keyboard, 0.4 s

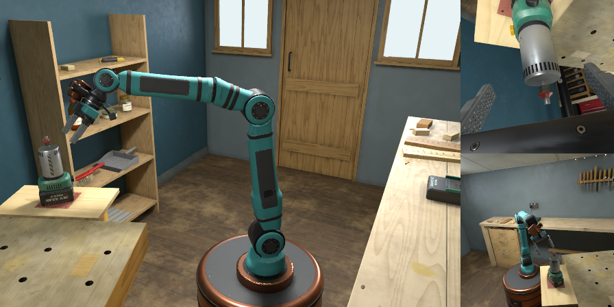R -549 449 1296, -56 75 -36, 55 1 -84, 110. Camera 1630, 0 37 93, 100 0 0

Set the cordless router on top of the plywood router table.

> d4 r4 w2
